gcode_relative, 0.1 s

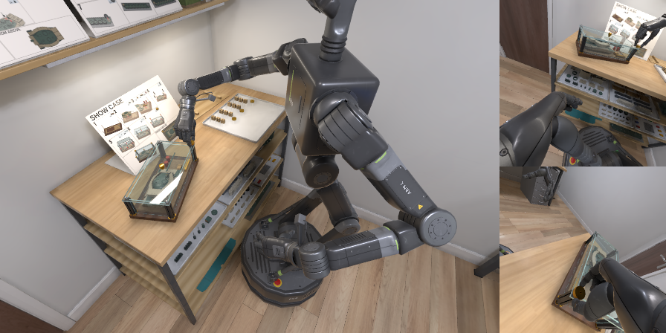R 450 -178 129, 2 3 -100, 21 98 4, 15, tips 17 25 124, 15 66 125, 7 45 69, -10 41 63, -21 41 56. L 153 258 55, -21 -72 -66, -97 9 21, 96, tips 15 12 123, 21 -106 124, 4 -106 125, -13 -107 122, -28 -104 102. Base. Camera 286 685 804, -8 -71 -70, -99 10 1

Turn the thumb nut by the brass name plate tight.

T1 G91 G1 X0.0 Y0.0 Z0.0 A0.0 B0.0 C0.0 S17.2
T1 M100 (thumb) -6.3 1.6 -0.3
T1 M100 (index) 5.8 -1.4 -0.1
